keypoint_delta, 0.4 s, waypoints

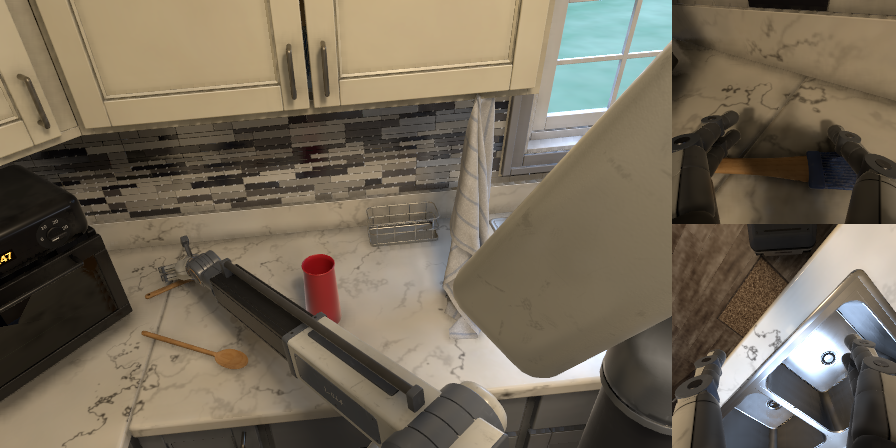R 638 698 694, 0 100 0, -76 0 66, 126, tips 0 -75 146, 12 74 147, -12 74 147. L -476 837 1035, -52 51 69, 83 9 55, 97, tips 0 58 145, 12 -57 147, -12 -57 147. Camera 870, -4 57 82, 100 7 0

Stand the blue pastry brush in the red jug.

L501504500503500502495499497t500500500i500500500m500500500
